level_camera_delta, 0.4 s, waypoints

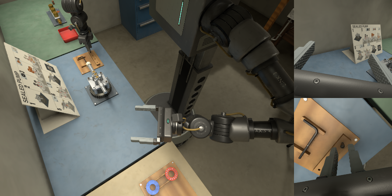R -368 809 900, 0 100 0, 9 0 100, 22. L -30 564 256, -99 7 8, 8 5 100, 110. Base. Camera 868, 1 84 54, 100 -1 0

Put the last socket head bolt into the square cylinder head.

R499519499500500500500 L500500500 B500500500
